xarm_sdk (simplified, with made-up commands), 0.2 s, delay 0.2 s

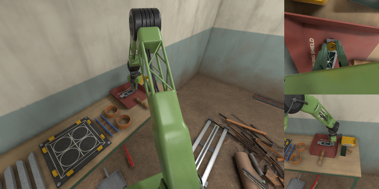R 896 -71 844, 0 0 -100, -69 -72 0, 24. Base. Camera 20 166 1523, 73 -26 -64, -34 -94 0
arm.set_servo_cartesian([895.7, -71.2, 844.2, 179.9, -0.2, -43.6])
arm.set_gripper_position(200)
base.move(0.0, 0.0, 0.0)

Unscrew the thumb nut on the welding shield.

arm.set_servo_cartesian([895.9, -71.2, 843.9, 179.9, -0.2, -15.7])
arm.set_gripper_position(322)
base.move(0.1, -0.1, 0.0)
